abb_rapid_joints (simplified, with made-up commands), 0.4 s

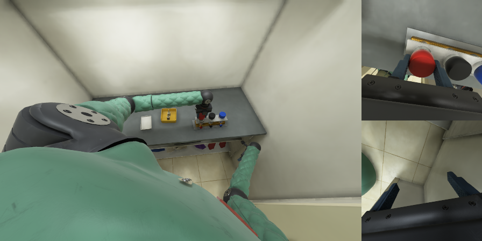R joints 17 -8 15 57 -12 -72 -80, 732 -232 577, 0 0 -100, 95 -30 0, 110. L joints 33 42 -55 106 50 -92 92, 671 219 919, 0 0 -100, 66 -75 0, 51. Torso joints 931. Base. Head 34 55. Camera 123 44 1678, 46 31 -83, 56 -83 0
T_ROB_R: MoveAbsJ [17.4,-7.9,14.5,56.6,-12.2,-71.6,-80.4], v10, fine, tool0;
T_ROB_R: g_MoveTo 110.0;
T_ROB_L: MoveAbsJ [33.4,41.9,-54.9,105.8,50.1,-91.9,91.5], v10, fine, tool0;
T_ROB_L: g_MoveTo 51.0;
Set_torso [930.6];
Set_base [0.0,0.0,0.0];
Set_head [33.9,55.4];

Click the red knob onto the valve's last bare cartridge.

T_ROB_R: MoveAbsJ [17.4,-7.9,14.5,56.4,-12.2,-71.5,-80.4], v10, fine, tool0;
T_ROB_L: MoveAbsJ [32.7,41.4,-55.4,104.1,49.1,-90.4,90.9], v40, fine, tool0;
T_ROB_L: g_MoveTo 41.2;
